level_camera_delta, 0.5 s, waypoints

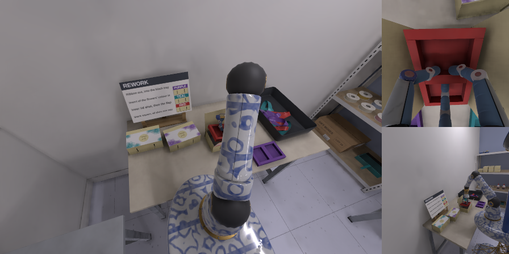R 200 675 510, -20 97 -9, 23 14 96, 26, tips 0 -20 145, 16 7 144, -22 12 147. Base. Camera 774, 0 78 62, 100 0 0

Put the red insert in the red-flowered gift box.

R499547499510502497485t500503499i497502499m510494496 B500500500
